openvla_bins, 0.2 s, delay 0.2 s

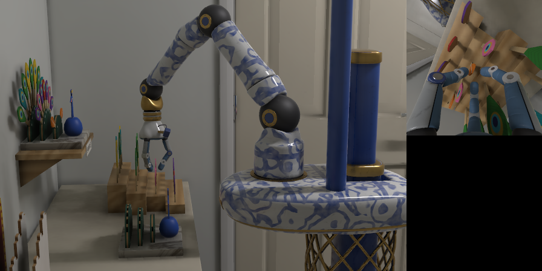R -160 100 1946, 2 100 9, -100 3 -7, 27, tips 0 -21 147, 19 11 146, -19 11 146. Base. Camera 1394, -1 -98 -20

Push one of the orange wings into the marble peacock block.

129 137 130 128 128 128 25 128 130 128 126 127 128 130 127 128 128 128 128
